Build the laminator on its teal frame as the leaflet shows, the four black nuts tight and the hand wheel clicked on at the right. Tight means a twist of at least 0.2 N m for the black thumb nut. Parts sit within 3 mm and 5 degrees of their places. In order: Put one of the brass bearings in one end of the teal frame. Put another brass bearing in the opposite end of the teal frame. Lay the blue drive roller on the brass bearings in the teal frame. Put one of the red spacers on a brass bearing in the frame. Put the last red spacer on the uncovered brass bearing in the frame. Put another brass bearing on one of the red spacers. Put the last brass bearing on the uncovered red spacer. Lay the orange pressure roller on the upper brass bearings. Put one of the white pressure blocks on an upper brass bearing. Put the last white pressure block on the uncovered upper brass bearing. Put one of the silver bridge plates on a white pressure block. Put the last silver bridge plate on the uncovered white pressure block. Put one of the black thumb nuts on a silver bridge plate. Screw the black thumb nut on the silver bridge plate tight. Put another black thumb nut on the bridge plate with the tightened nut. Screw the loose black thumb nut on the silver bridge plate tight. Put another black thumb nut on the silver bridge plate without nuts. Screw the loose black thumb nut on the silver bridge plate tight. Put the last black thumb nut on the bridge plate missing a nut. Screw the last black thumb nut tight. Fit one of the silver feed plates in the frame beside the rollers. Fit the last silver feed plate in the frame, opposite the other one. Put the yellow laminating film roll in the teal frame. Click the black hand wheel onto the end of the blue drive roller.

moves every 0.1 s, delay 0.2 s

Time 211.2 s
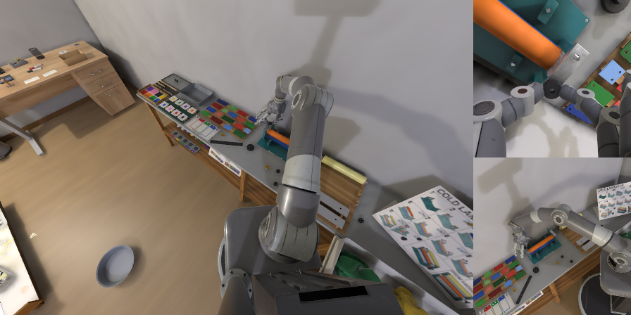C557 R563692445492600501402492516018t500478674i530602674m500519676r470595676e563583354

R500499498500517500500
R500499499500517500500
R500499499500518500500
R500499499500518500500
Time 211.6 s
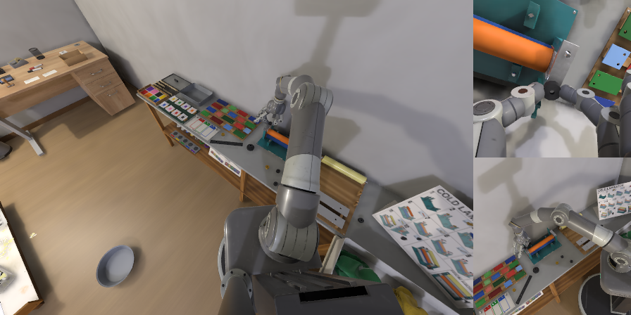C557 R563692445493600503409492541017t500478674i530602674m500519676r470595676e561580353

R501499500500516500500
R501499500500509500500
hold
hold
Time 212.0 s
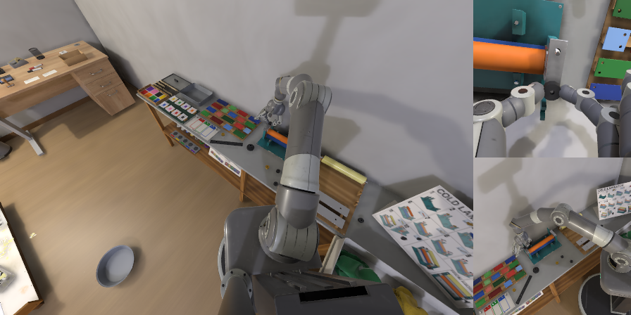C557 R563692445494600505419492558017t500478674i530602674m500519676r470595676e560579353

Rt500517493i500504497m500473487
R501499500500502500500t500505498i500502499m500491497
Rt500499500i500501500m500501500
Rt500498500m500501500
R500500500t500498500m500501500
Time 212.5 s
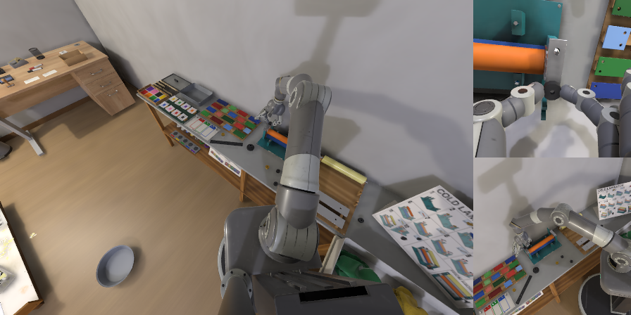C557 R563692445494600505420492559020t500478674i530601674m500521677r470595676e560579353

hold
Rt500498500i500504497m500501500r500505497
Ri500504498
Rt500499500i500502499
Ri500499501
